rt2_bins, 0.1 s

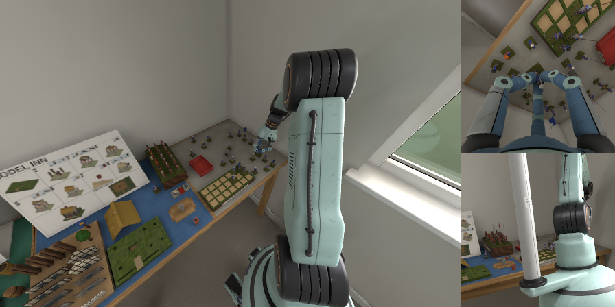R 366 -326 142, 13 19 -97, 95 26 18, 6, tips 0 -11 146, 11 6 146, -9 5 146. Base. Head -41 46. Camera 34 157 698, 53 -46 -72, -65 -76 0

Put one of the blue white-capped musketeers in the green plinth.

0 126 134 128 127 129 158 255 128 128 128 128 128 128 128 128 128 128 128 128 128 128
